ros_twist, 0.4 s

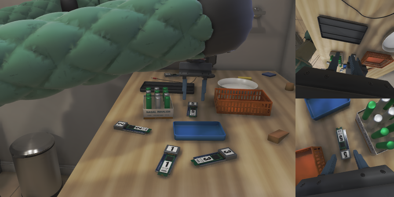R 834 -38 36, -22 -27 -94, -78 62 0, 53. L 877 156 166, -28 -33 -90, 77 -64 0, 32. Base. Camera 326 -696 359, 41 83 -37, 89 -45 -2

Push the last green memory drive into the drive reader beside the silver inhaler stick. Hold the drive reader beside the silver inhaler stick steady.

right_twist: {linear: {x: -0.002, y: 0.000, z: 0.187}, angular: {x: 0.00, y: 0.00, z: 0.00}}
right_gripper: {position: 0.053}
left_twist: {linear: {x: 0.000, y: 0.000, z: 0.000}, angular: {x: 0.00, y: 0.00, z: 0.00}}
left_gripper: {position: 0.032}
cmd_vel: {linear: {x: 0.000, y: 0.000}, angular: {z: 0.000}}
